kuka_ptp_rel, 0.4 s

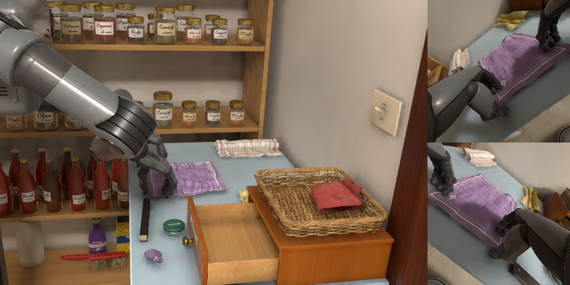R joints 57 33 -106 114 10 -71 115, 391 53 19, -7 8 -99, 99 12 -6, 39, tips 16 19 124, 26 75 125, 6 74 124, -15 75 121. L joints -28 32 -19 128 10 -56 26, 378 239 19, -7 -9 -99, -100 7 7, 40, tips 17 -18 123, 26 -75 125, 6 -75 124, -15 -76 121. Torso joints 688. Base. Camera 342 -1144 630, 17 92 -36, 99 -16 4

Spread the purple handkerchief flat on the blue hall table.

R: PTP_REL {A1 -1.04, A2 -0.15, A3 -0.59, A4 1.51, A5 -1.46, A6 -1.84, A7 0.77}
R: GRIP(41.6)
R: SET_middle({middle_x 0.0, middle_y 0.9, middle_z -0.5})
L: PTP_REL {A1 -2.79, A2 0.13, A3 0.00, A4 1.49, A5 -0.99, A6 1.12, A7 -0.13}
L: GRIP(41.7)
